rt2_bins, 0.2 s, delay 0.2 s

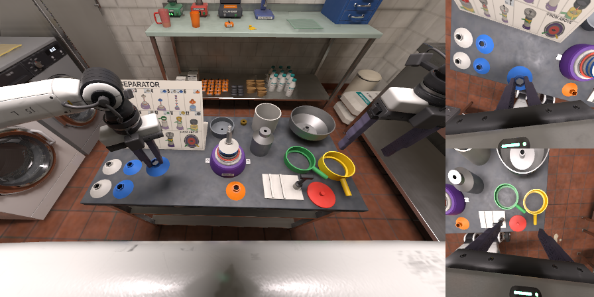R 386 -401 249, 0 0 -100, -21 -98 0, 104. L 393 223 166, 0 1 -100, 39 -92 -1, 24. Base. Camera 143 0 586, 58 0 -81, 0 -100 0

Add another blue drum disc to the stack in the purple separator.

0 128 128 128 128 128 128 47 140 99 150 127 129 114 218 128 128 128
